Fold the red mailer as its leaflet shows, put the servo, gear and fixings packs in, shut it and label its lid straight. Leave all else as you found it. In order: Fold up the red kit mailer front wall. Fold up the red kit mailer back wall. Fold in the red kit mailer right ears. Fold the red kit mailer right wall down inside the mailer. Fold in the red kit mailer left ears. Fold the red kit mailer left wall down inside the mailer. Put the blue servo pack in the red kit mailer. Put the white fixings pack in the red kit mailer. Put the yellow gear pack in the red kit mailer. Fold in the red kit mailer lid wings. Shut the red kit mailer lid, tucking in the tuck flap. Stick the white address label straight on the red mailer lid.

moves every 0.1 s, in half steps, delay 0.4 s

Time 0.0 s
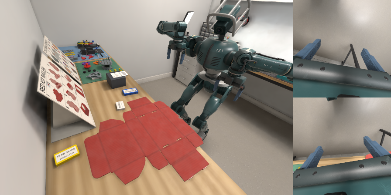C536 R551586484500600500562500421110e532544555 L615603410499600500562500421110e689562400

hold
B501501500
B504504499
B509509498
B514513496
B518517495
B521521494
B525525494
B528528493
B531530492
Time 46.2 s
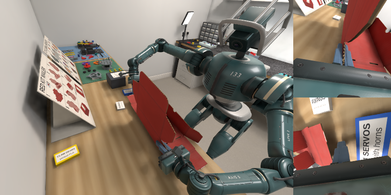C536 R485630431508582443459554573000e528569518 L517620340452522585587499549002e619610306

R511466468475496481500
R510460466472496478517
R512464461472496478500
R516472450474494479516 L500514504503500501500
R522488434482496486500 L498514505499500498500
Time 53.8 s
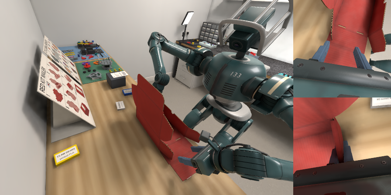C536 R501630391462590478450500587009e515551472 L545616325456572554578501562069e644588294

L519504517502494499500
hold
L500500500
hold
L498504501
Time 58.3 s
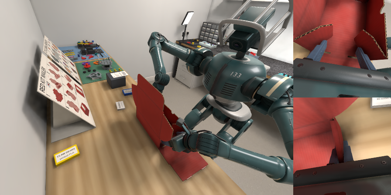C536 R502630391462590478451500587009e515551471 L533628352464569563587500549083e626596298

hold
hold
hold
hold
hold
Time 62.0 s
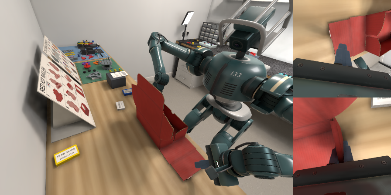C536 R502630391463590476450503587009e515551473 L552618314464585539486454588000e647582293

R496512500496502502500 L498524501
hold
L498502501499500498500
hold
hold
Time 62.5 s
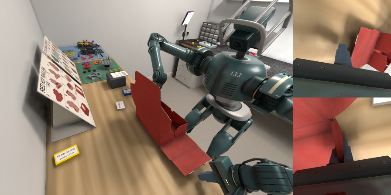C536 R501630392467589470451511586009e514553477 L555626308455582536459445573000e654584294

L494498512
L487494524501500502510
L480484532509500505506e490492498
Re500500500 L477474531520502508508e490496498
L478464524528502511500
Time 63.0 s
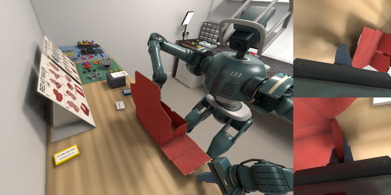C536 R501630391467589470451511586009e514553477 L555628309456582536458446573000e654585294

L476462529535504512514
R497512499497500504500 L471464532534506515500
R498512496 L463472542531506514516
R498512496501498506500 L453488554522504509500
R501510493503496505500 L443504567511502504513
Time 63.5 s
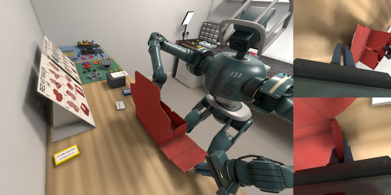C536 R501630392466589471451510587009e515552477 L550622315452574546462435566008e652584294

R498510496506500508500 L443502567
R498510496506500508500 L449498564
R498510496503498505500 L458496556488496497500
R498510496500498504500 L468494544475492494500
L475494532470490492500
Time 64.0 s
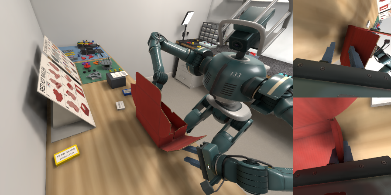C536 R501630392464590474451506587009e515551474 L540616327448557563471419551042e644588294

L480500532468490493497
R500510496497498504500 L480508536464488495500e458454505
L481514538463488498496
L487520524463490498500
L496520506463490498496
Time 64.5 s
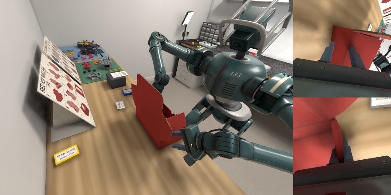C536 R501630392462590479451500587009e515550471 L531615339447568551466428560041e633584295

L497522504463490498500
L497530504463492493500
L498544505466496485500
L496552506469500482505
L495550509468502480500
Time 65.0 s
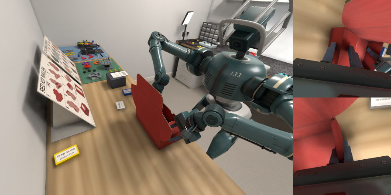C536 R501630392462590479451499587009e515550471 L528616345444581520457452576035e624574297

L496548511470502479507
L496542511478502482500
L495532509486502489465
L499522503493502495500
L505512491
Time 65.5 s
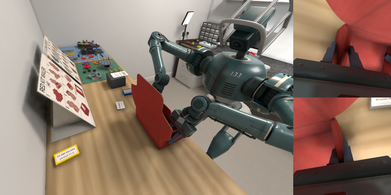C536 R501630392462590479451499587009e515550471 L528622345451587492451480585035e610569302

L505510491e512500492
L506510490e509496496
L505508493e505498497
L502508499497502499500
L498506505
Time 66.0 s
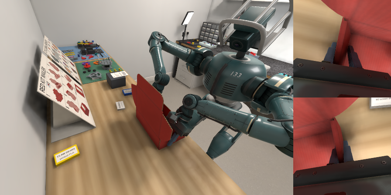C536 R501630392462590479451499587009e515550471 L528628345460589477450501587031e604568306

L498504505
hold
hold
hold
R499510494497500504509 L496514506500500500509
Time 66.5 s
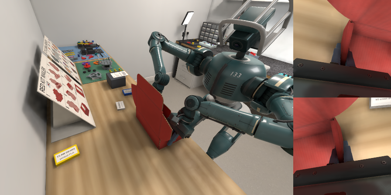C536 R501630392462590479451499587009e515550471 L529627343461589478450500587009e606567305

L496522506
L498528505
L498532505500502500509
L498536505
L497540504
L497544504
L495548503
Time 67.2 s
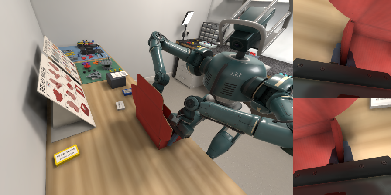C536 R501630392462590479451500587010e515550471 L529628343461589478450500587010e606568305

L495548503496500506500
R499510494497500504512 L495542503496500506511
R503508492 L495526503
R502508490 L494508501
R501508493 L495504498
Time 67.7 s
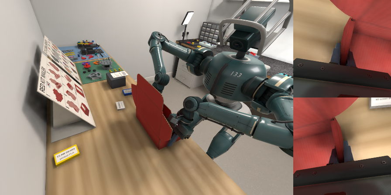C536 R501630392462590479451500587010e515550471 L530629343464591479451500587011e605568306

hold
R498508496500502504500
L497510499495498504500
R497508499
L499512498
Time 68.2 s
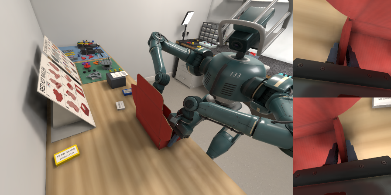C536 R502630391462590477450501586022e515551471 L529629344463591480452499588022e605569305

hold
R497508499499502503500
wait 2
R497486499 L499488498
R500460500 L499462498
R501424502e517462516 L500424496
R502404508499502503540e521454525 L505400493500502500518
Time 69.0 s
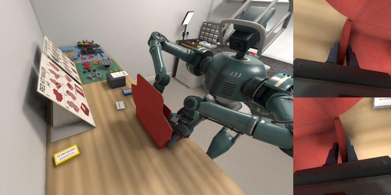C536 R502629390462590477449500586022e515550471 L529628344461590479451500587022e605568306

R492410526500502500540 L524400480500510491500
R478434551501504497540 L543414464502522481500
R465464575503506496540 L562434448505532473500
R456492590503506496540 L575452440505540469500
R453504596503506496537e515528588 L583462436506542466500
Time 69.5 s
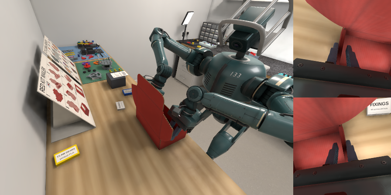C536 R502618391461589477450500586022e518544474 L529617344461589478451500587022e607562306

R450506599503506496500e521530585 L581464437506542466500
R451504597503506496500e523534580 L566472448505534473500
R451504597503506496500 L546480462504524480500
R452506598503508496500e522552569 L525490479501514488500
R454512593503508496500e522552560 L508498494500504496500
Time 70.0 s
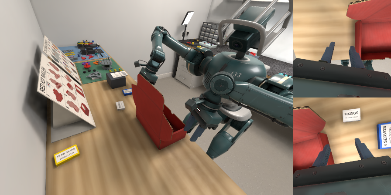C536 R495606408462590480454500589067e522546495 L544598332476596489477505597040e623557300

R460538579503506496500
R472560558
R486564531502502499500
R494556512e499528507
R500532500
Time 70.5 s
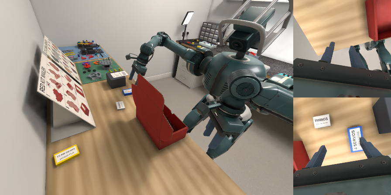C536 R482608435464592483459500591090e528558515 L557592321492600496501504600040e630557298

hold
hold
hold
hold
hold
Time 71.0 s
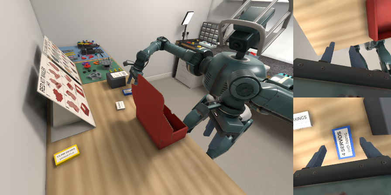C536 R477622446466593486461500592090e530566520 L557592321492600496501504600040e629557298

hold
R501500502
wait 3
R497518499
R497534499
R498546501
R500546500
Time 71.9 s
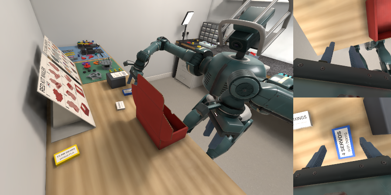C536 R477622446465593486461500592090e530566520 L557592321492600496501504600040e629557298

R500536500
R500524500
R500512500
R500512500500500500460
R500512500501500497460
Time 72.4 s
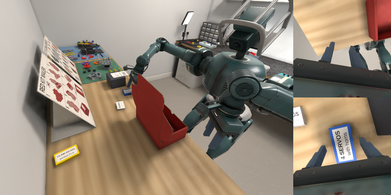C536 R477630446465593486461500592090e529568519 L557592321492600496501504600040e629557298

R500512500501500497460
R498512501502500499460
R499512503500500500460
R498512505500500500460
R497512504501500497460
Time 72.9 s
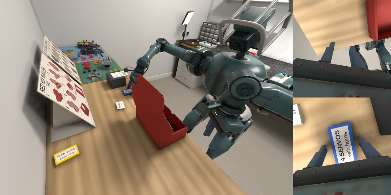C536 R477632445465592485461500592082e529569519 L557592322492600496501504600040e629557298

R499512503501500497490
R499508503502502499490
R499490503501502497490
R499468503
R500450500500500500500
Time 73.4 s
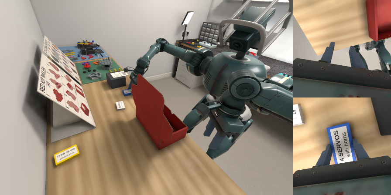C536 R477632445465592485460500592054e529569519 L557592321492600496501504600040e629557298

R500450500
R500468500
hold
hold
hold
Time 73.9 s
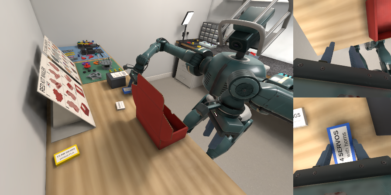C536 R477628446466593485461500592054e529568520 L557592321492600496501504600040e629557298

R500478500
R501454497e501484497
R510432484500498500500e497472488
R522426463e490466478
R537450438500498500500e482460462
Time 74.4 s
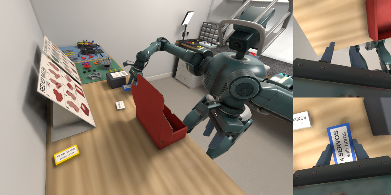C536 R477622446466593486461500592054e529567520 L557592321492600496501504600040e629557298

R550478419500496500500
R555496412500494500500
R557500406500494500500
R555502407500494500500
R555502407e476464418
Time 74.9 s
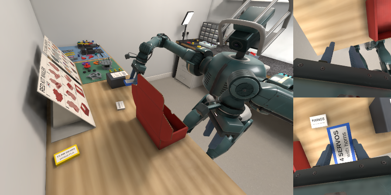C536 R482607436466593485460500591054e528560515 L557592321492600496501504600040e629557298

R556500409499496498500e482464416
R558500408499494498500e486468411
R555500407500494500500e490474409
R554502408498494501500e495480407
R553516412e498490408
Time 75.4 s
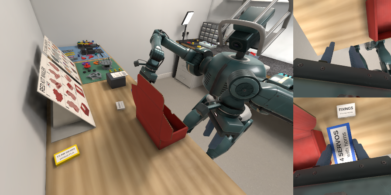C536 R496607413466593484456499590054e520551496 L557592321492600496501504600040e629557298

R549534421500496500500e498502412
R530562448500496500500e494518436
R513588476e488534461
R504590494e485538478
R502574499e489532485
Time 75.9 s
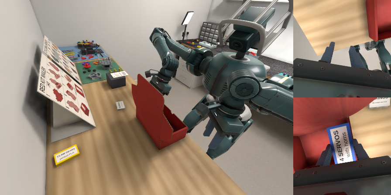C536 R512609386467593482452500587054e518544471 L557592321492600496501504600040e629557298

R501548502
R501526502500500500518
hold
R500504500
hold
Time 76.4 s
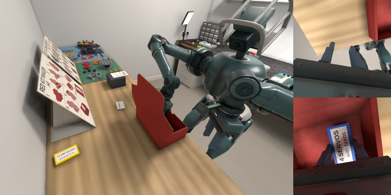C536 R515630381468593482450500587054e515552459 L557592321492600496501504600040e629557298

R500500500
R500480500
R503452501
R504418503
R504402503
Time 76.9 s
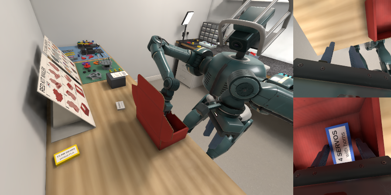C536 R515631381467593481450500587072e515553458 L557592322492600496501504600040e629557298

R504410503e517458516
R504436503e514468511
R500466500e508482507
R500490500
R500500500
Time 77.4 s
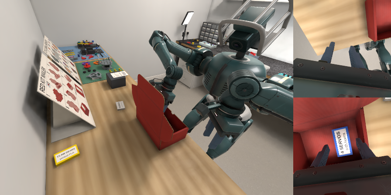C536 R515613381467593481450500587072e517547462 L557592321492600496501504600040e629557298

hold
R499500503500498500507
R490498520502492499500
R479496543504484498500
R467496571507472497500
R460496592512464497500
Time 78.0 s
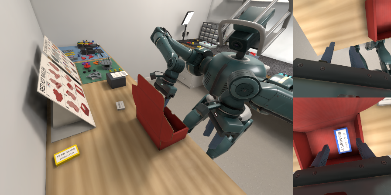C536 R516607382467593482450500587072e519542464 L557592321492600496501504600040e629557298

R455494601512462497500
R455494601511462495500e512530605
R455494601512460497500e520530597
R452494598513458496500e522532583
R440498575515450495500e513528549
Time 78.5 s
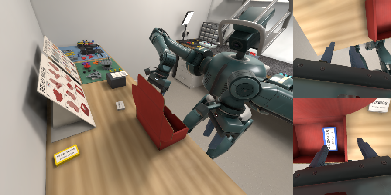C536 R509606396473594481434497575079e517546481 L557592321492600496501504600040e629557298

R427502542517442494500e497512504
R420506494520436495500
R415508456520434495500
R414510437520434495500
R418518435518438496500
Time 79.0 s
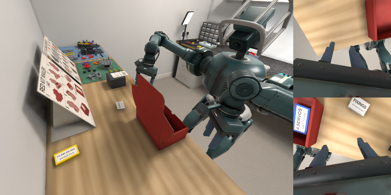C536 R496605422485597482410494543079e522555504 L557592322492600496501504600040e629557298

R430540442514446498500
R448564456512458497500
R470568474506476499500
R489558490
R497534499
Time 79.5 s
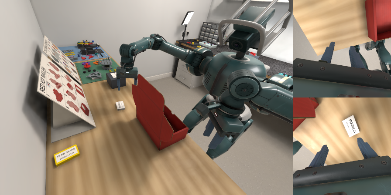C536 R476607414497600494401497490079e514556479 L557592321492600496501504600040e629557298

hold
hold
hold
R499516503
R499532507500502500500
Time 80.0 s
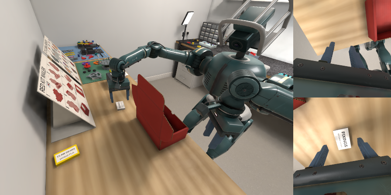C536 R466622407501600500406501465079e511563466 L557592322492600496501504600040e629557298

R499546507
R500548504
R501540502
R500524500
R500512500
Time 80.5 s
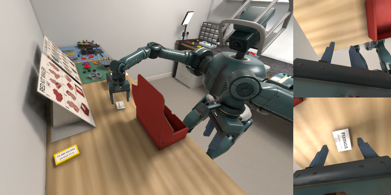C536 R466625408500600500406500466079e511565467 L557592321492600496501504600040e629557298

hold
hold
R499506498500500500460
R499506498500500500460
R500506500500500500460
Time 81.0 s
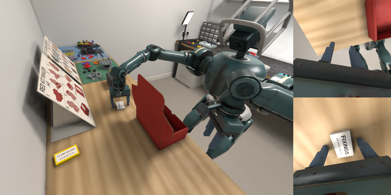C536 R466633409500600500406500466079e510568467 L557592321492600496501504600040e629557298

R500506500500500500460
R500506500500500500460
R500506500500500500460
R498506501500500500490
R498506501500500500490
R498496501500500500490e502490499
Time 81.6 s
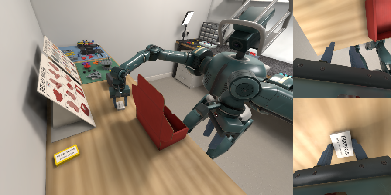C536 R466633408500600500406500466047e510568467 L557592321492600496501504600040e629557298

R498474501
R499452498
R501444497
R502458499
R500480500
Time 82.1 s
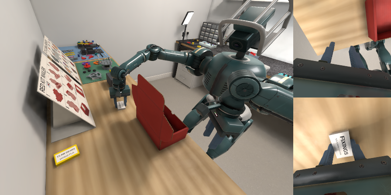C536 R466632409500600500406500466044e511568467 L557592321492600496501504600040e629557298

hold
R500500500
hold
R500488500
R500468500
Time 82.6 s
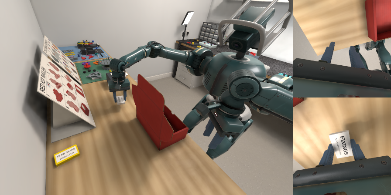C536 R466623408500600500406500466044e511563467 L557592321492600496501504600040e629557298

R507444505500494500500
R520424515500484500500
R540430528500470500500
R557458539500458500500
R566482546502450499500
R569494547502448499500e513496574 L500500500
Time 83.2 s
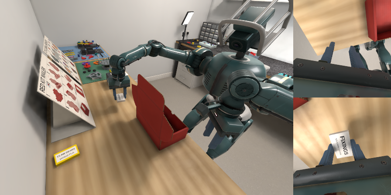C536 R467616409500600500407500464044e512560468 L557592321492600496501504600040e629557298

R570496544501448497500e515498568
R567496539501448497500e516502561
R564498523501446497500e513500540
R559500498502446499500
R553502468502446499500
